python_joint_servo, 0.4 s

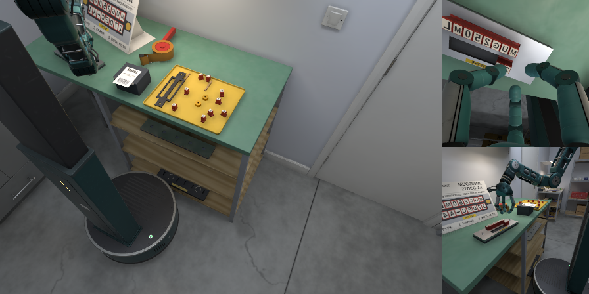R joints -46 18 95 19 -77 153, 375 353 998, 1 1 -100, -27 -96 -1, 32, tips 0 -24 152, 21 12 153, -21 12 153. Torso joints 836. Base. Camera -354 -683 1836, 52 21 -82, 44 -90 5
arm.servo_j([-0.797, 0.315, 1.665, 0.326, -1.343, 2.671])
arm.gripper.move(0.032)
arm.move_thumb(0.000, -0.024, 0.152)
arm.move_index(0.021, 0.012, 0.153)
arm.move_middle(-0.021, 0.012, 0.153)
torso.move(0.836)
base.move(0.000, 0.000, 0.000)

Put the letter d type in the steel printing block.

arm.servo_j([-0.515, 0.273, 1.823, 0.370, -1.529, 2.699])
arm.move_middle(-0.021, 0.012, 0.152)
